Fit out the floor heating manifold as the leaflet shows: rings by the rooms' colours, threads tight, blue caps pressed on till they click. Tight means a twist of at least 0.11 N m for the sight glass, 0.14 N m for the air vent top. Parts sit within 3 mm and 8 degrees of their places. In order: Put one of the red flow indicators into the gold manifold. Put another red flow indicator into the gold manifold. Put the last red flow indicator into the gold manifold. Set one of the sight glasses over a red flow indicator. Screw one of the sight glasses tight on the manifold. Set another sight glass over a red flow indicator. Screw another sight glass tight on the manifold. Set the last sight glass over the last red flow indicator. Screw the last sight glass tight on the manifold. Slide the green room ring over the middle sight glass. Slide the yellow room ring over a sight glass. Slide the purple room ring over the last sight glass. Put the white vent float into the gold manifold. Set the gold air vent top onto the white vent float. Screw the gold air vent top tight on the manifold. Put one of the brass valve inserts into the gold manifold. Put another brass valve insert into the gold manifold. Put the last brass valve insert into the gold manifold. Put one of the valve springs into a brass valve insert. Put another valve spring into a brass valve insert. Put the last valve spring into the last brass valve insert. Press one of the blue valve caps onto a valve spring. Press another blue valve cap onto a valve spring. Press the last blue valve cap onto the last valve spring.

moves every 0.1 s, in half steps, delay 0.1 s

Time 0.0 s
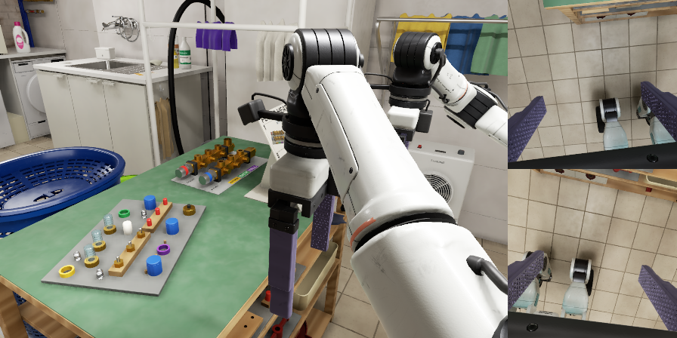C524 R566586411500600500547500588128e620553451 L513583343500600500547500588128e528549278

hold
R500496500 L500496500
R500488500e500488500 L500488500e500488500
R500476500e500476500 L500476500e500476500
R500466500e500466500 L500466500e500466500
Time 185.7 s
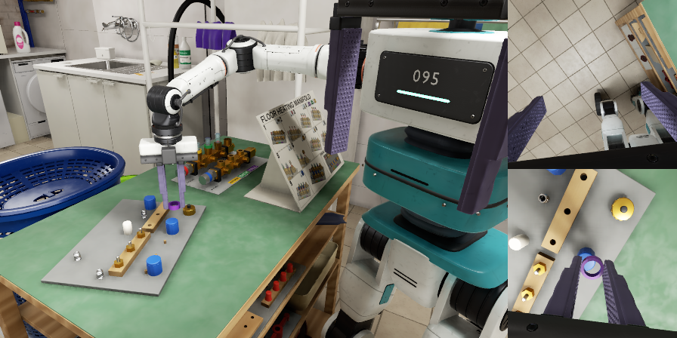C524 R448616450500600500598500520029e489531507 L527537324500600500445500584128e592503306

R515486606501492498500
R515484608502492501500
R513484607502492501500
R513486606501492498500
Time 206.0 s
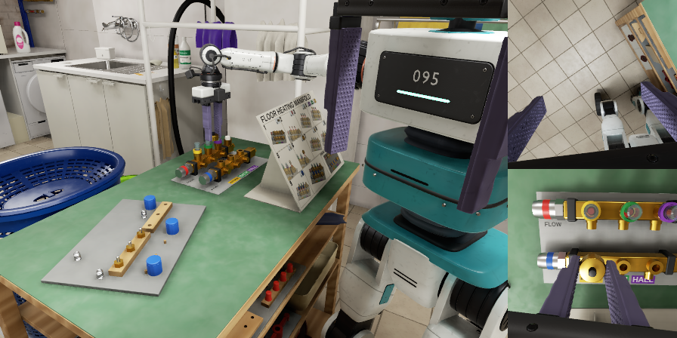C524 R464601537500600499565501576034e539543545 L527537324500600500445500584128e592503306

R516490600502530501500e514500503
R516494600502530501500e506496502
R517504603502530501500e502496501
R516514598502530501500e494498500
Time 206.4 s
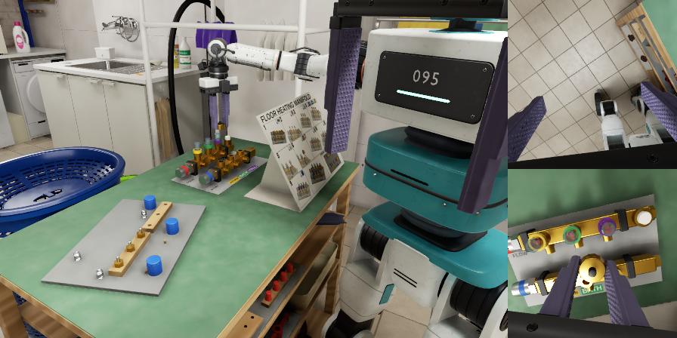C524 R468599559500600499581500559034e541543546 L527537324500600500445500584128e592503306

R513532590503528499500e489498496
R510548576503522499500e481500495
R505554549504514501500e488506498
R502550524e496512499
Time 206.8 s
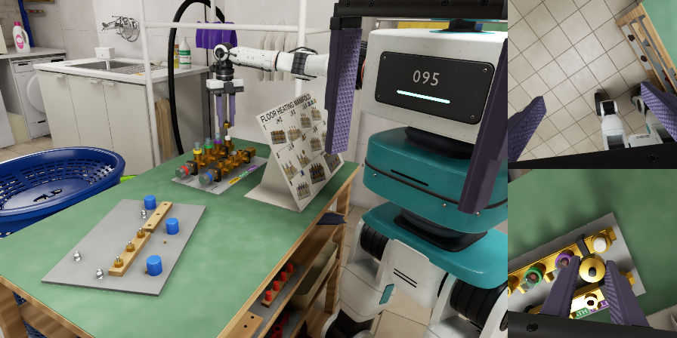C524 R472606579501600499591500541034e538543545 L527537324500600500445500584128e592503306

R499530508502502501500e499508497
hold
hold
hold
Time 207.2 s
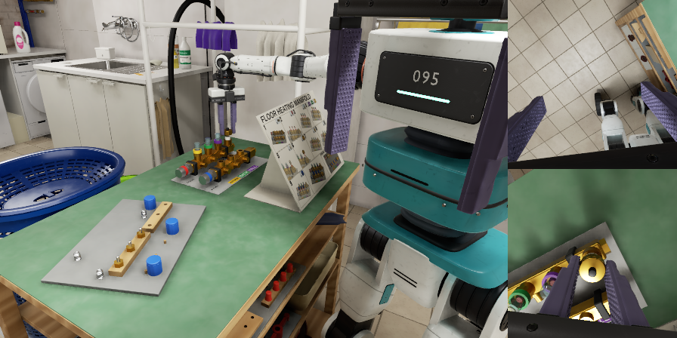C524 R473613582500600500592500538034e538545545 L527537324500600500445500584128e592503306

R500506500
R500514500
R498516499
R498514499
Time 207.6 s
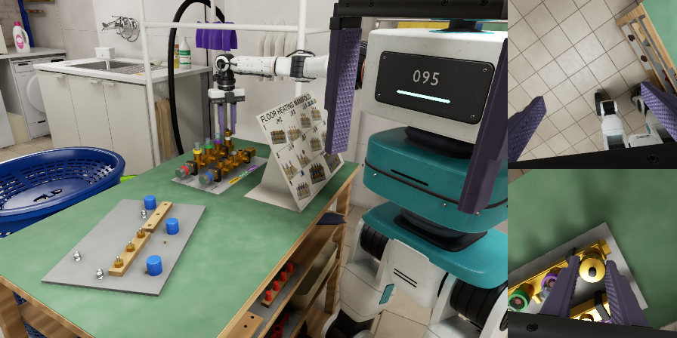C524 R472614582500600500592500538034e537545545 L527537324500600500445500584128e592503306

R500512500
R500508500
R500504500
hold
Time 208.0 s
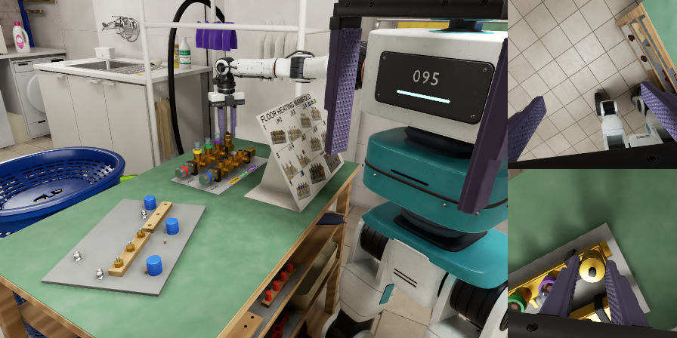C524 R472617582500600500592500538034e537545545 L527537324500600500445500584128e592503306

hold
R500502500500544500490
R500502500500590500500e503506499
R500502500500606500500
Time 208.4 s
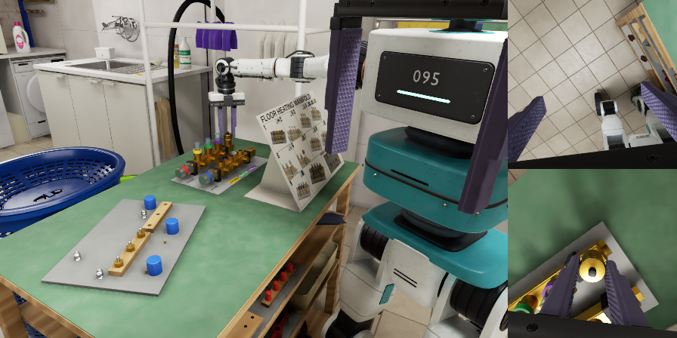C524 R472617582500600500599500516034e537545545 L527537324500600500445500584128e592503306

R500502500500608500500
R498502499500608500500e499508497
R498502499500606500500
R498502499500606500500
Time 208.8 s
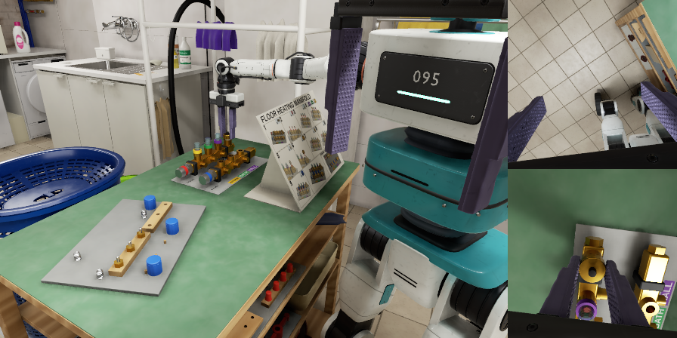C524 R472617582500600500579500439034e537546544 L527537324500600500445500584128e592503306

R500502500502606501500e504508500
R500502500502608501500
R498502499500608500500e499508497
R498502499500606500500
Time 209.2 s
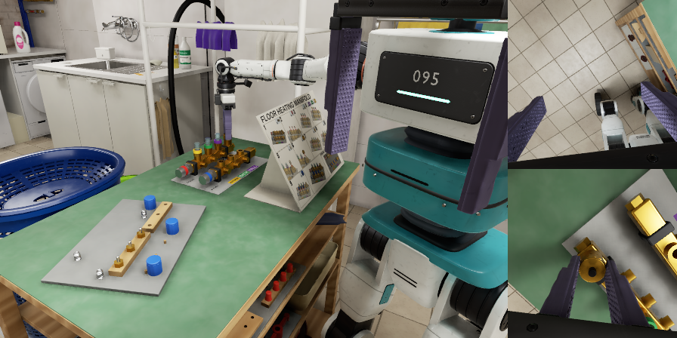C524 R473617582500600500509500400034e537547544 L527537324500600500445500584128e592503306

R498502499502606501500e503508499
R498502499502608501500
R500502500500608500500e499510497
R500502500500606500500
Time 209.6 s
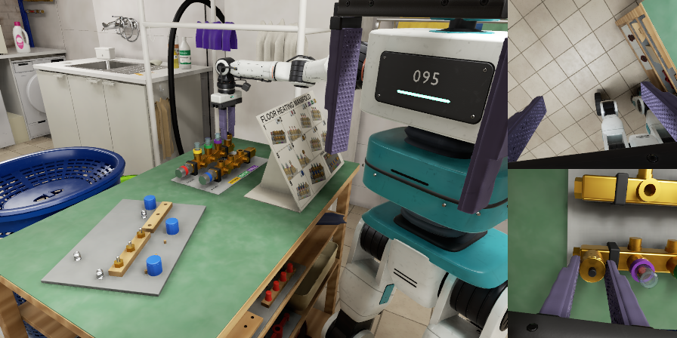C524 R472617582500600500433500426034e537549544 L527537324500600500445500584128e592503306

R500502500500606500500
R498502499500606500500e499510497
R500502500500606500500
R500502500500608500500
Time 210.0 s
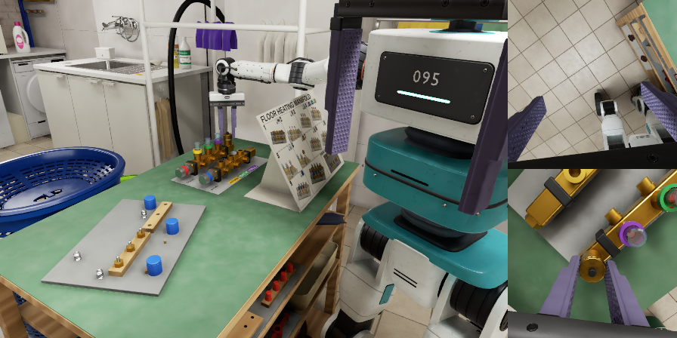C524 R472617582500600500400500497034e537550543 L527538324500600500445500584128e592503306

R500502500500608500500e497510497
R500502500500606500500
R500502500500606500500e495514496
R500502500500608500500
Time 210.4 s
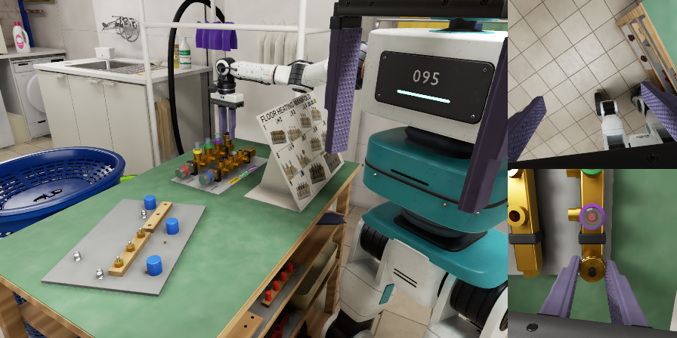C524 R472617582500600500430500571034e537552543 L527537324500600500445500584128e592503306

R500502500500608500500
R500502500500606500500e495510496
R500502500500598500500
R500502500500562500500
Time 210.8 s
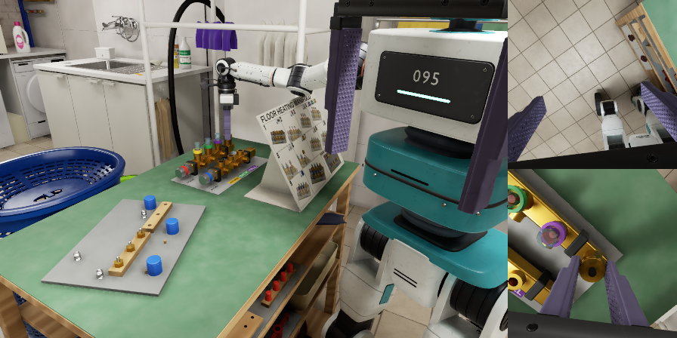C524 R472617582500600500503500600034e536555542 L527537324500600500445500584128e592503306

hold
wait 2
R500502500500500500515
R500502500500500500510
hold
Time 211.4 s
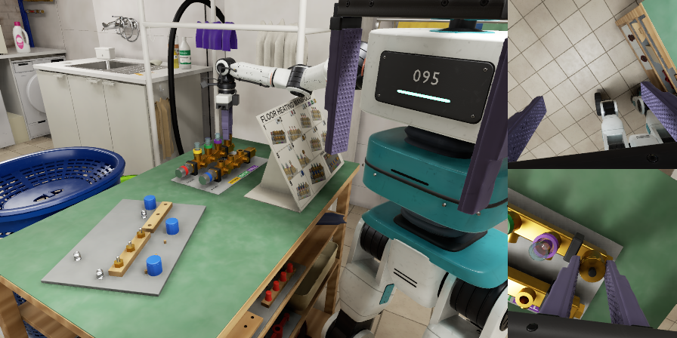C524 R472617582500600500521500598034e536555542 L527537324500600500445500584128e592503306

hold
hold
hold
R500500500500476500500
R500500500500432500500e499498502
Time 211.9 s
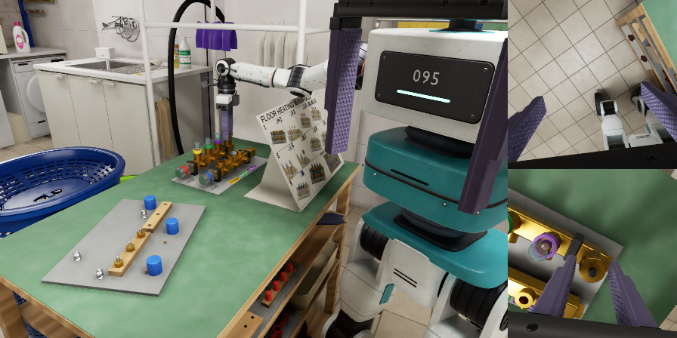C524 R472617582500600500521500598044e536555542 L527537324500600500445500584128e592503306

R500500500501402498500
R500500500500394500500
R500500500500394500500e503492503
R500500500500394500500
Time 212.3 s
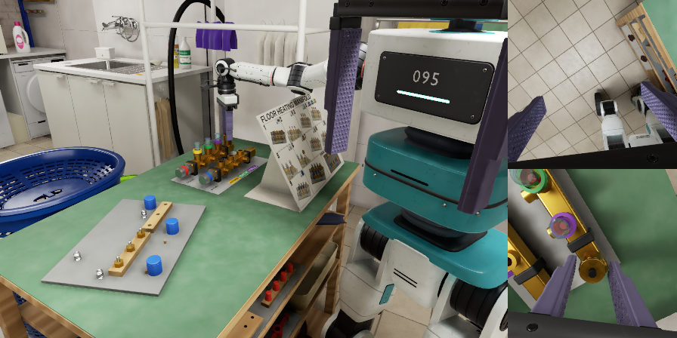C524 R472617582500600500458500591044e536553543 L527537324500600500445500584128e592503306

R498500499500392500500
R500500500500392500500e501494503
R500500500500394500500
R500500500500394500500
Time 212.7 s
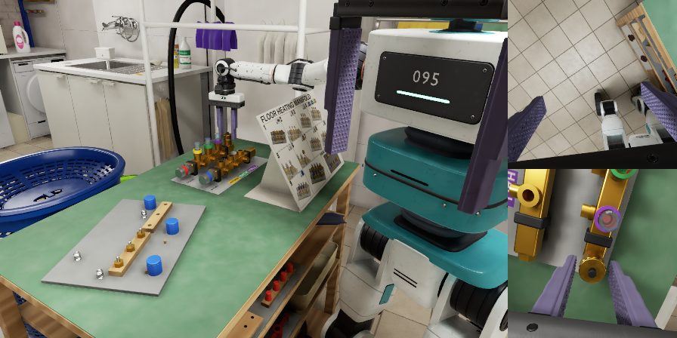C524 R472617582500600500405500531044e537551543 L527537324500600500445500584128e592503306

R500500500500392500500e499494502
R500500500500392500500
R500500500498394499500e503496499
R500500500498394499500
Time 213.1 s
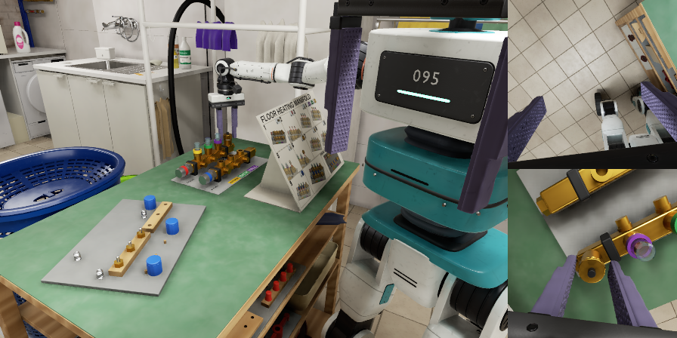C524 R472618582500600500413500451044e537550544 L527537324500600500445500584128e592503306

R500500500499394502500
R500500500499394502500e506496502
R500500500500392500500
R498500499500392500500e497496501
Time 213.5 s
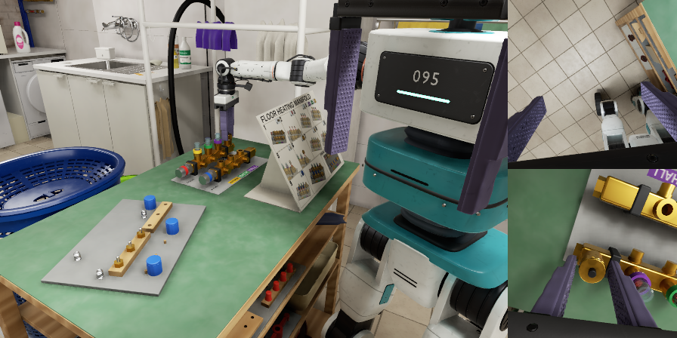C524 R473617582500600500476500403044e537548544 L527537324500600500445500584128e592503306

R500500500500394500500
R500500500500394500500e502496501
R500500500500392500500
R500500500500392500500e497498501
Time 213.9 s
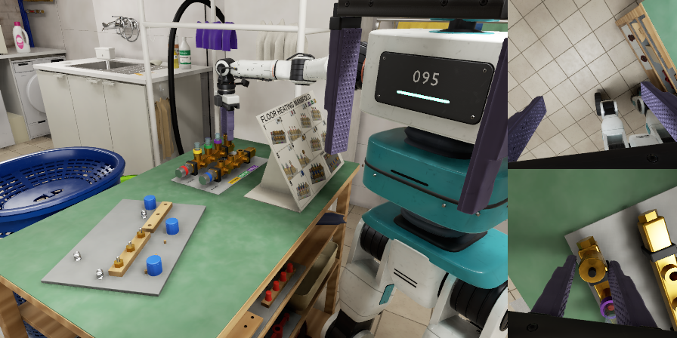C524 R472617582500600500554500416044e537547544 L527537324500600500445500584128e592503306

R500500500500394500500
R502500501500394500500
R502500501501394498500e500496500
R498500499500394500500
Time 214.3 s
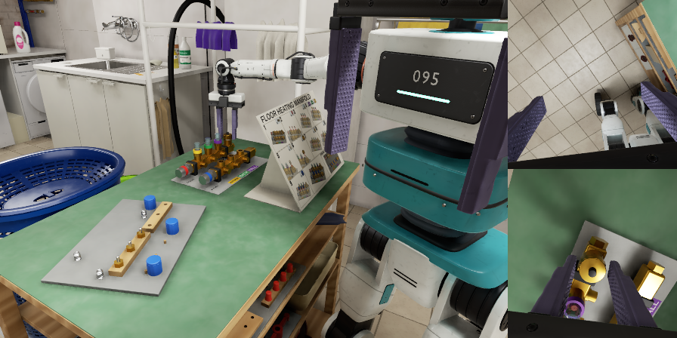C524 R473618582500600500599500483044e538546545 L527537324500600500445500584128e592503306

R498500499498392499500e496498499
R500500500500392500500
R500500500500418500500
R502500501500462500500
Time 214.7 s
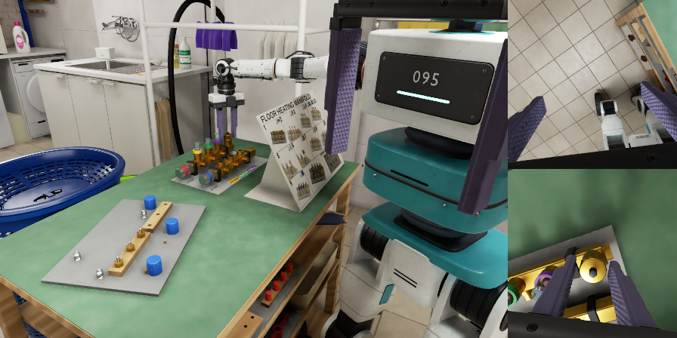C524 R472618582500600500580500560044e538545545 L527537324500600500445500584128e592503306

hold
R500500500
R500500500501500498500
hold
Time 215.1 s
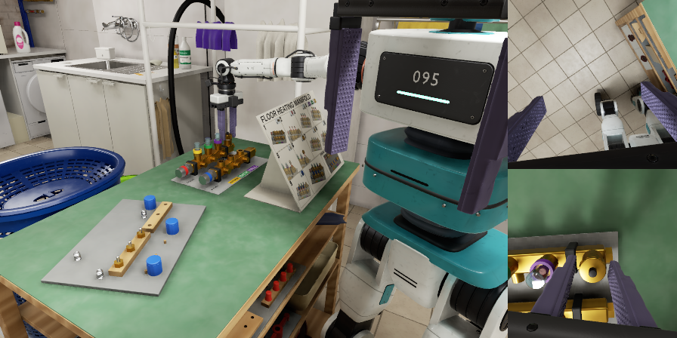C524 R472617582500600500568500573044e538545545 L527537324500600500445500584128e592503306

R500500500500500500500
R500500500500500500460
R500500500500500500460
R500500500500500500460
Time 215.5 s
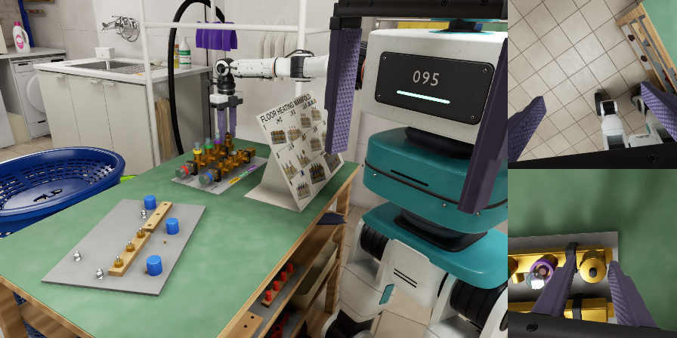C524 R472617582500600500568500573043e537544545 L527537324500600500445500584128e592503306

R500500500500500500466
hold
hold
R500500500499526502500
R498500499500568500500e501510496
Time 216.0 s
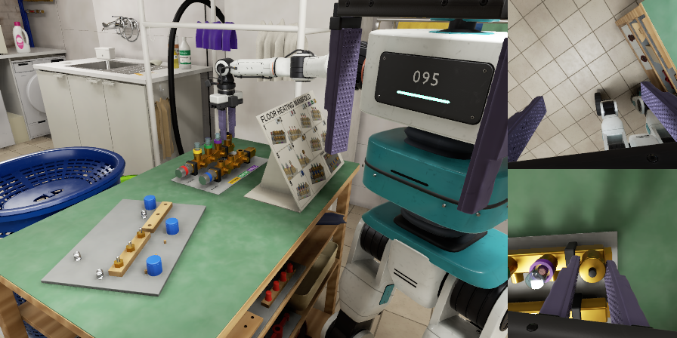C524 R472617582501600500568500573034e537544545 L527537324500600500445500584128e592503306

R498500499500596500500
R498500499499606502500
R500500500500608500500e501506498
R500500500500608500500
